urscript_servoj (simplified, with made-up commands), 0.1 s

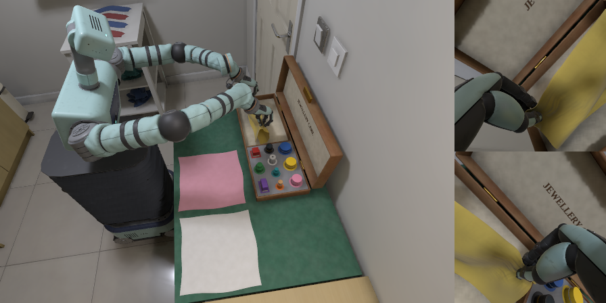R joints 119 41 -106 68 -112 58 -135, 727 -98 93, 0 0 -100, 100 0 0, 1, tips 11 29 105, 17 41 105, 2 45 106. L joints 91 37 -54 74 75 -93 81, 705 85 83, 0 0 -100, -100 0 0, 0, tips 13 -36 103, 17 -47 105, 3 -48 103. Torso joints 128. Base. Camera 535 -813 883, 3 60 -80, 99 -13 -7
right: servoj([2.0792, 0.7179, -1.8561, 1.1845, -1.9500, 1.0081, -2.3525])
right: rq_move(253)
right: set_thumb([0.011, 0.029, 0.105])
right: set_index([0.017, 0.041, 0.105])
right: set_middle([0.002, 0.045, 0.106])
left: servoj([1.5813, 0.6455, -0.9506, 1.2987, 1.3108, -1.6307, 1.4217])
left: rq_move(255)
left: set_thumb([0.013, -0.036, 0.103])
left: set_index([0.017, -0.047, 0.105])
left: set_middle([0.003, -0.048, 0.103])
set_torso([0.128])
set_base([0.000, 0.000, 0.0000])

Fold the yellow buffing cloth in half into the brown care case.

right: servoj([2.0502, 0.6836, -1.8501, 1.1169, -1.9380, 0.9893, -2.3792])
right: rq_move(255)
right: set_thumb([0.014, 0.050, 0.098])
right: set_index([0.016, 0.030, 0.100])
right: set_middle([0.003, 0.038, 0.103])
left: servoj([1.5756, 0.6293, -0.9533, 1.2598, 1.2865, -1.5956, 1.3918])
left: rq_move(254)
left: set_thumb([0.014, -0.046, 0.099])
left: set_index([0.017, -0.037, 0.102])
left: set_middle([0.003, -0.047, 0.103])
